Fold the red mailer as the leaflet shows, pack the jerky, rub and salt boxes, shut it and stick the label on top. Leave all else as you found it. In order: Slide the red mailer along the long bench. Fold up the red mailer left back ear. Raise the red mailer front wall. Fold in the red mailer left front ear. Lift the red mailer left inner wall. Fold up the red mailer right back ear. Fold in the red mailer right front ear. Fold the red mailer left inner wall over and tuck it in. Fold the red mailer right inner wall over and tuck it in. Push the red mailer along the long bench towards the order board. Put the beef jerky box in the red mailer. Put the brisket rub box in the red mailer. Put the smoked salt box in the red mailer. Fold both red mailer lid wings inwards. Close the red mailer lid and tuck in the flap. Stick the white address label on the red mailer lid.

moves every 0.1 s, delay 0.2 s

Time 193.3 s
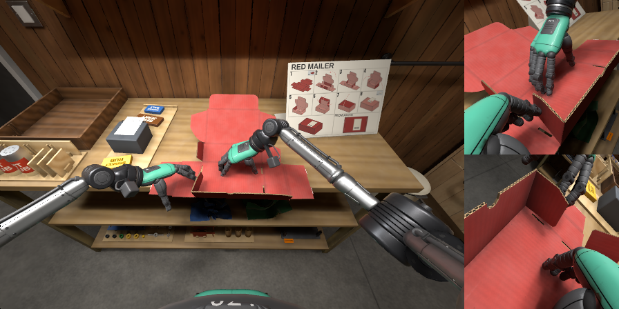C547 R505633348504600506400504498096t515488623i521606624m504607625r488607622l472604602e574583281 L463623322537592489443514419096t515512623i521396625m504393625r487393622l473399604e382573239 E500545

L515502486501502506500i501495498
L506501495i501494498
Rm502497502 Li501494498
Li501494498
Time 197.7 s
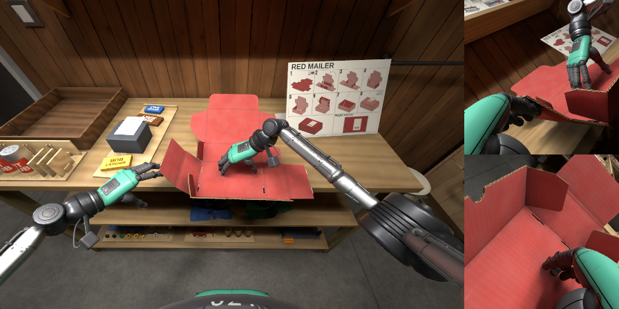C547 R505633348504600506400504498096t515488623i521605624m504606625r488607622l472604602e574583281 L442618324543580541449559438096t515512623i521396625m504393625r487393622l473399604e393582209 E500545

L531489520503519504500i501497499
L520493514502513502500
L507497505
hold
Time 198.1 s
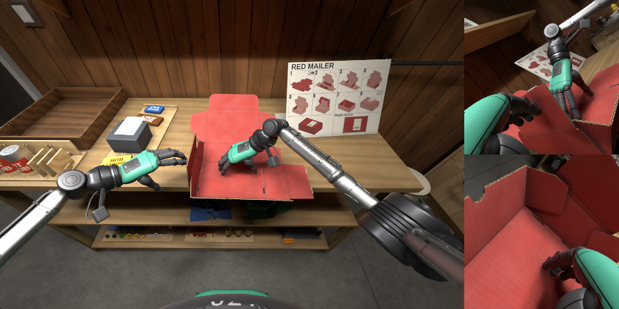C547 R504633348504600506400504498096t515488623i521605624m504606625r488607622l472604602e574583281 L456611331548582532432558455096t515512623i521394624m504394626r487393622l473398604e389583226 E500545

Rm501497502
Li501500500
Li500501500
Li500502501
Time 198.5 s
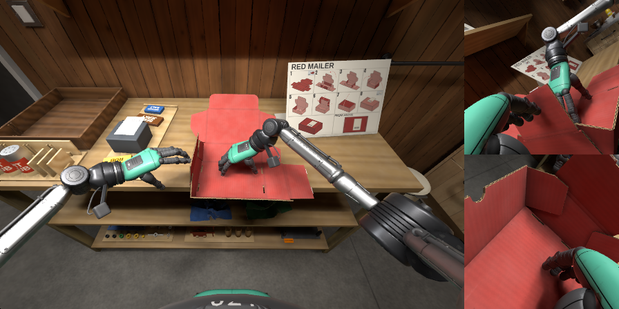C547 R505633348504600506400504498096t515488623i521605624m504606625r488607622l472604602e574583281 L456611331549581532432558456096t515512623i521394624m504394626r487393622l473398604e390584229 E500545

L501500501i500503501
Li500504501
Li500504501
hold
Li500502501
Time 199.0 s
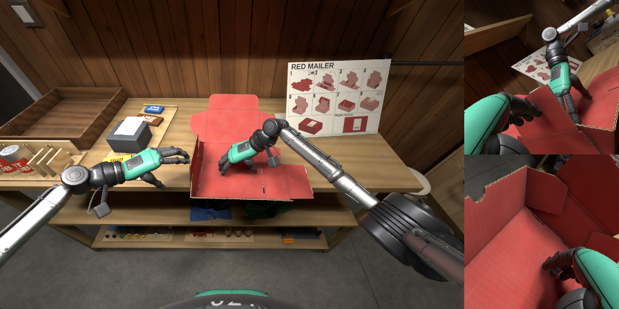C547 R505633348504600506400504498096t515488623i521605624m504607625r488607622l472604602e574583281 L456611331549581532432558456096t515512623i521398625m504394626r487393622l473398604e390584229 E500545

L493504496500496500500
L477510488498487498500i500502500
Rm502496501 L467515481497482496500e499492456
L464520480498481496500i501500500
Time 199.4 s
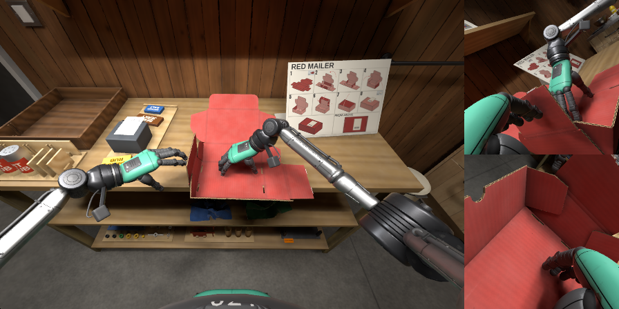C547 R504633348504600506400504498096t515488623i521605624m504607625r488607622l472604602e574583281 L454612330547581534434558452096t515512623i521400626m504394626r487393622l473398604e389583226 E500545

L466526483499482497500i501500500
L469532486500485497500i501496499
L473534485500487497500i500494499
L477532479500490498500i500494499
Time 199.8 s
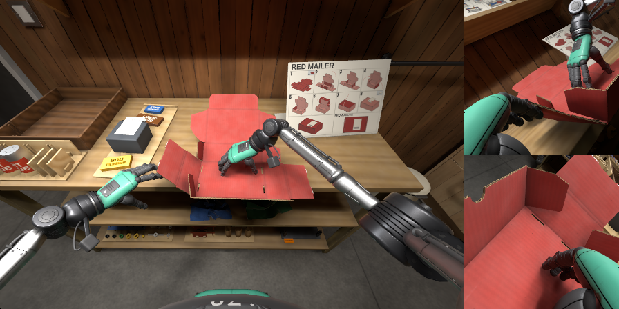C547 R505633348504600506400504498096t515488623i521605624m504606625r488607622l472604602e574583281 L439622322542579544454560435096t515512623i521401626m504394626r487393622l473398604e393583208 E500545

L481525470500492498500i500496499
L485515462500492498500e529495464
R503496498 L497499467500498502500e511485471
R505474496 L519478487499512510500
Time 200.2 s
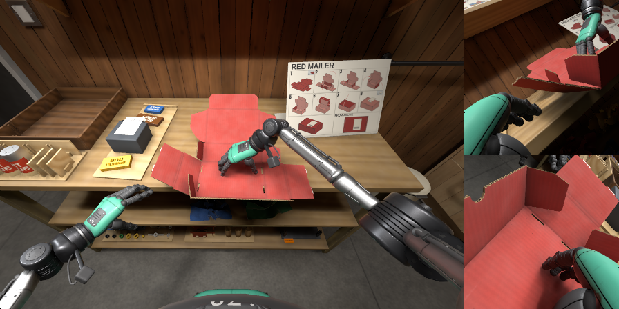C547 R505633348504600506400504498096t515488623i521605624m504606625r488607622l472604602e574583281 L429633311538577551467563429096t515512623i521395625m504394626r487393622l473398603e408588194 E500545

R506452497m500499501 L537465507497523515500
R508445497m498503499 L544463517496527517500
R512451496 L540467520496525516500
R516465496499501501500 L532475520496519513500e459476563
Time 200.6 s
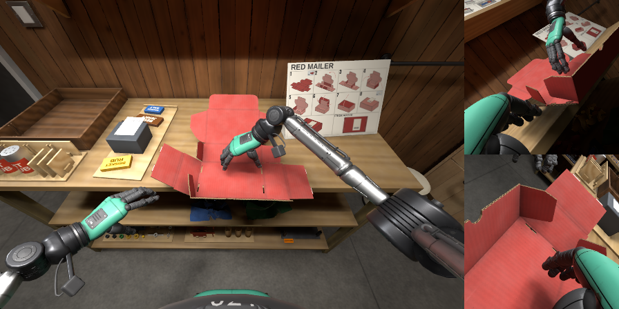C547 R506623347506600506400506498096t515488623i521605624m506603626r488607622l472604602e577581282 L436626306535583544449556435096t515512623i521396625m504394626r487393622l473398603e399579191 E500545

R519476495499503503500 L527481521496514511500e478489557
R520480494498503504500 L524483522496513510500e491500554
R524485495498504505500 L523484522496513510500e504514550
R529495495498505506500 L523484523496513510500e518529548
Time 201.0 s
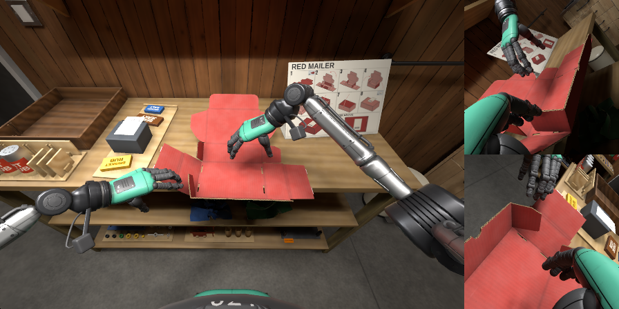C548 R514605345503600505400503501096t515488623i521605624m504606625r488607622l472604602e584577282 L452615315526593527419536454096t515512623i521396625m504394626r487393622l473398603e380568217 E500545

R532500495498506507500 L524484524496513511500e527534550
R537501494497507509500 L528484526495514511500e538533558
R546501492496509511500 L536483534494516513500e553527572
R554501491496510512500 L542482541494519515500e559508583
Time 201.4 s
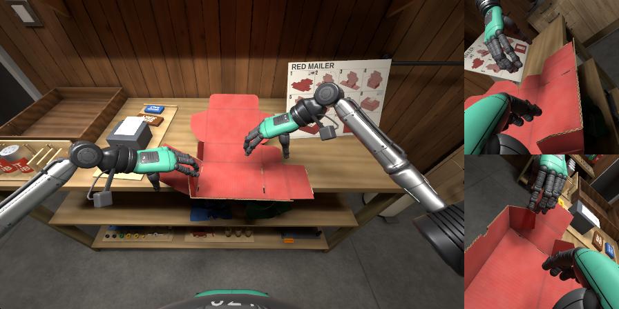C547 R526603343494600502401493509096t515488623i521605624m504606625r488607622l472604602e593577275 L461608325514598516407519470096t515512623i521396625m504394626r487393622l473398603e386578239 E500545

R558501491496510513500 L544482544495520515500
R548501492497509511500 L541492537496517512500
R525500495498505506500 L533514519498509507500
L525535504
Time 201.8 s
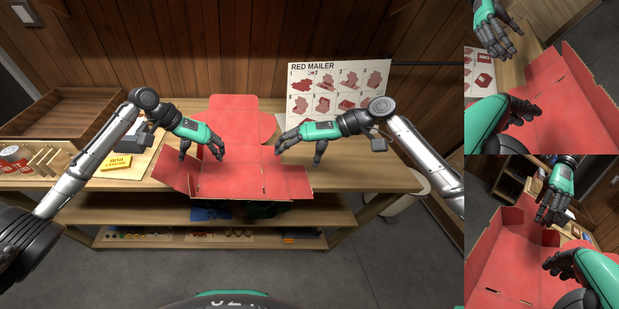C548 R549603339475597499406476524096t515488623i521605624m504606625r488607622l472604602e605578260 L478602342496600506400496497096t515512623i521396625m504394626r487393622l472398603e409582273 E500545

L519544499
L514546499
L507546499
R501501500 L502541499
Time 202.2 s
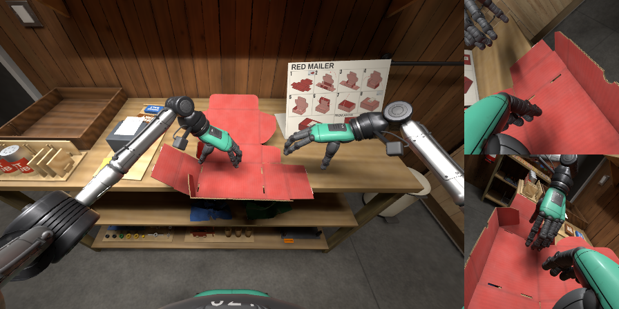C547 R552603338472596499407474527096t515488623i521605624m504606625r488607622l472604602e608577256 L490617345492600504400492502096t515512623i521396625m504394626r487393622l472398603e422582280 E500545

L500530499
L499519499
L497511499
L497510499
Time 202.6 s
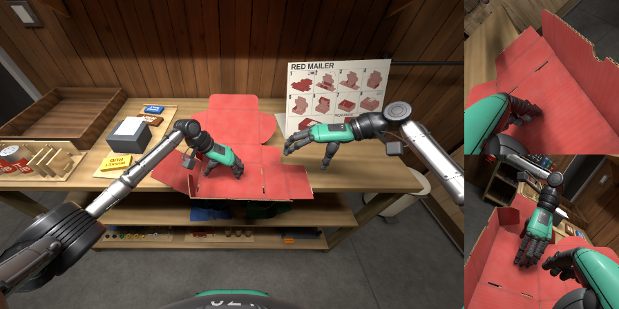C547 R552603338472596499407474527096t515488623i521605624m504606625r488607622l472604602e608577256 L491631345494600505400494502096t515512623i521396625m505394625r487393622l472398603e424586277 E500545

hold
hold
hold
hold
